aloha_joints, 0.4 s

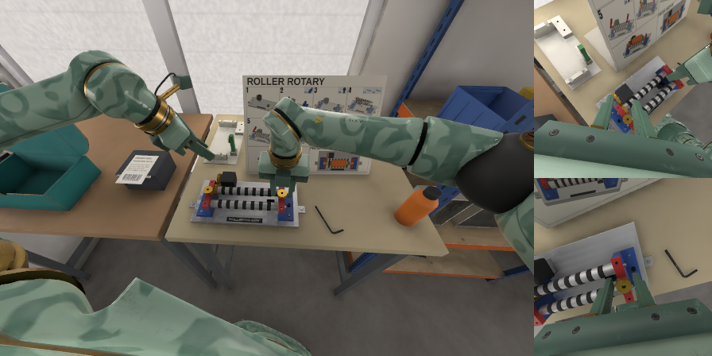R joints 98 -6 -98 77 -120 99 40, 449 94 81, 1 -1 -100, 22 -97 1, 33. L joints 62 82 -45 133 -119 83 -8, 431 292 179, 41 -29 -87, -56 -83 1, 32. Torso joints 305. Base. Head 20 49. Camera 152 27 487, 61 23 -76, 35 -94 0
[1.081, 1.427, -0.794, 2.318, -2.085, 1.455, -0.138, 0.29, 1.714, -0.096, -1.713, 1.351, -2.093, 1.733, 0.691, 0.30, 0.305, 0.000, 0.000, 0.000, 0.355, 0.860]

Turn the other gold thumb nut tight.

[1.082, 1.426, -0.794, 2.318, -2.085, 1.455, -0.138, 0.29, 1.757, -0.103, -1.764, 1.356, -2.007, 1.664, 0.132, 0.30, 0.305, 0.000, 0.000, 0.000, 0.353, 0.859]
